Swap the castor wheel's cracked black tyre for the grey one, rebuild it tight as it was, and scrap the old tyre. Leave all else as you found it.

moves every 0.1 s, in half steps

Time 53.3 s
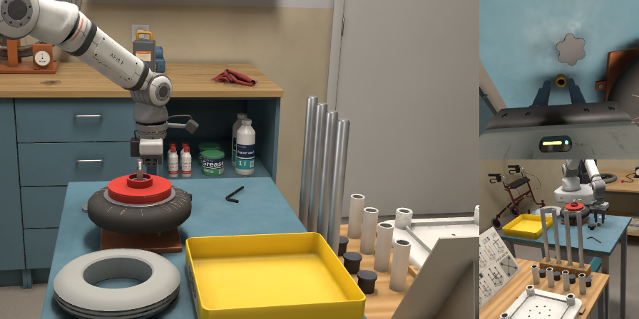C518 R457630582500600500511500401036e404526521

R500446498502500500528
R499410488
R498390474
R501384454
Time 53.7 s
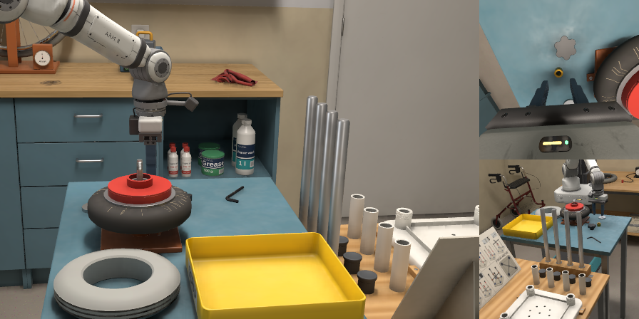C518 R457614580501600501511501401047e401518515

R501390432
R499410408
R500430390
R501454378
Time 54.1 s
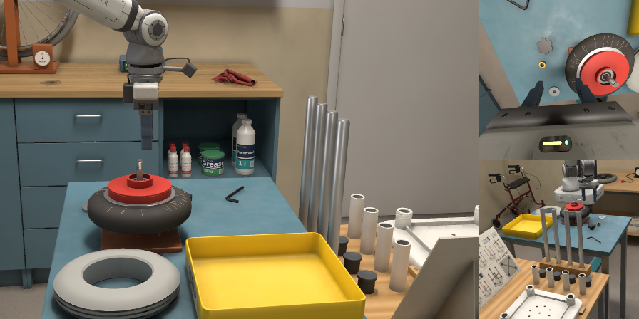C518 R457595562501600501511501401064e395503501

R501472376
R500490390
R499502412
R500514446
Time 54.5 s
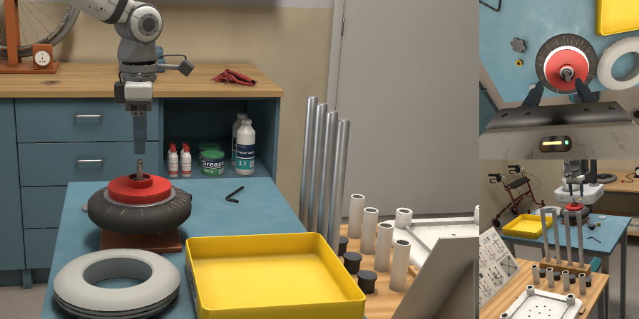C518 R457592540500600501511501401064e390495488

R502526476
R502548494
R502566500498500500500
R500564500
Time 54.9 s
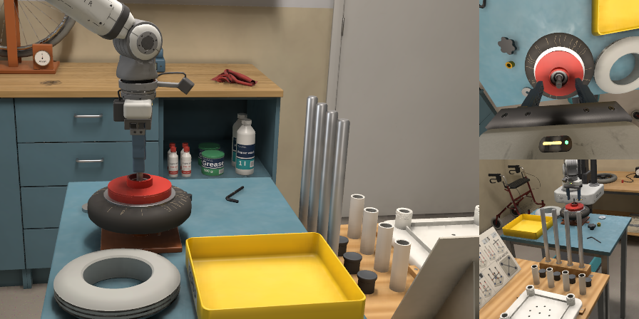C518 R457601536500600500511500401064e392496488

R500546500
R498524500
R498508500500500500472
R500500500
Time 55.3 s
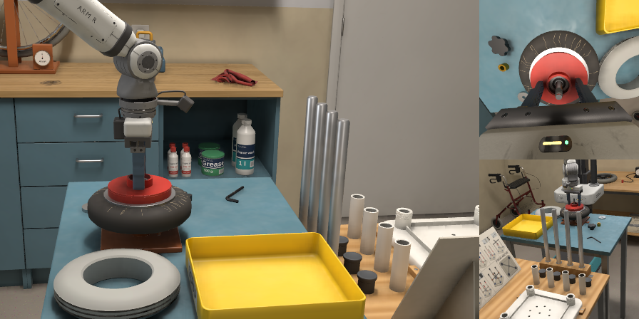C518 R457608536500600500511500401064e394498490

hold
hold
hold
hold
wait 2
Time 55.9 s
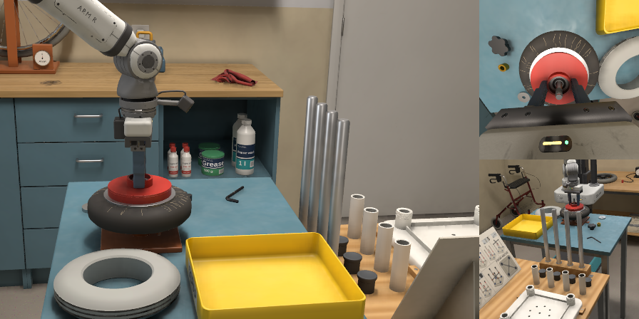C518 R457607536500600500511500401048e394498490

R500498496504500500500
R502496494506500502500
R501496492508500501500
R501494490508500501500
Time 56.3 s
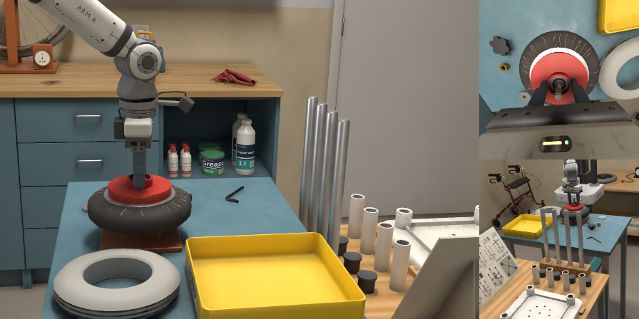C518 R457607536500600502511502401048e394498489

R501492488
R501490490
R500492496498500500500
R500498502488500499500
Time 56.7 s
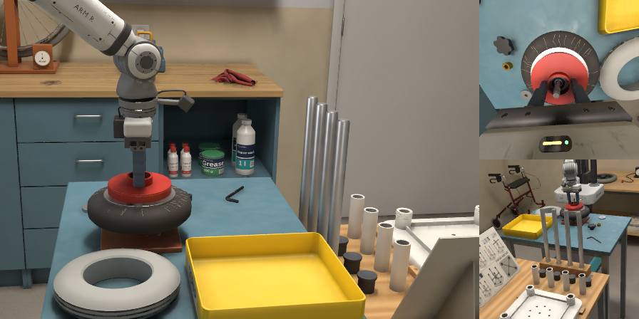C518 R457606536499600505511505401048e394497488

R500498504
hold
hold
hold
hold
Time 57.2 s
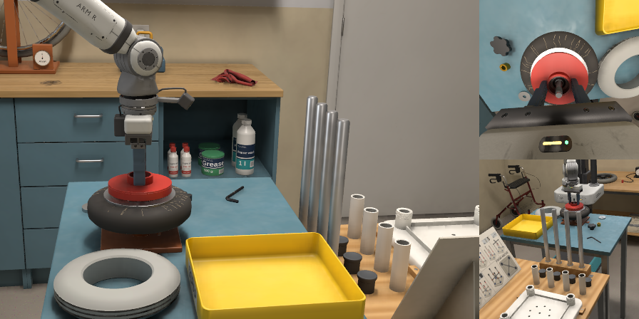C518 R458606536500600500511500401048e394498490

R498476500
R498450500
R498424500
R500416498
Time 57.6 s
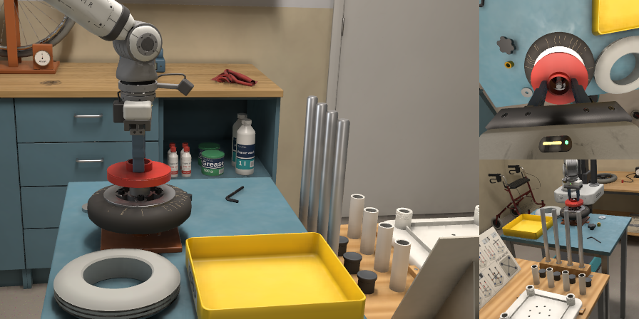C518 R457597536500600500511500401048e391495488

R502430498
R508452499
R528476500
R556490498
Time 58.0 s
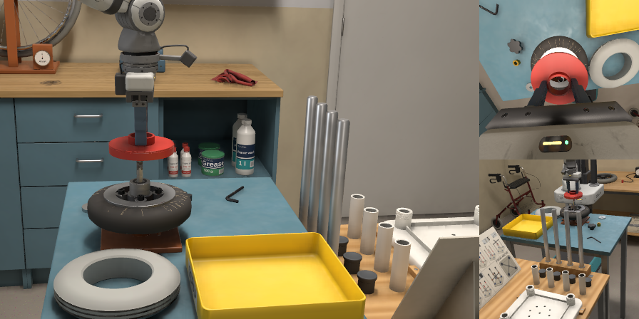C518 R460586536500600500511500401048e389494486

R588504495
R610514496500502500500
R618532495
R616550493
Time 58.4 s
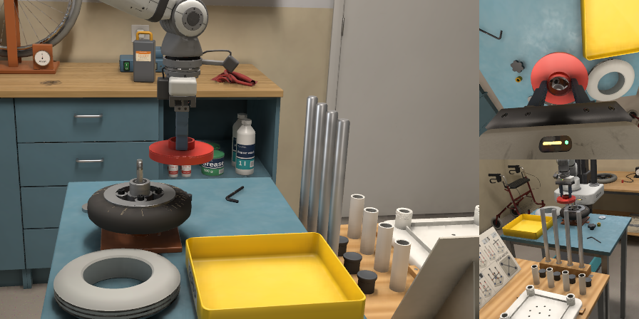C518 R480589535499600500510500401048e404504490

R602572494
R586590498
R566606497500502498500
R548614498
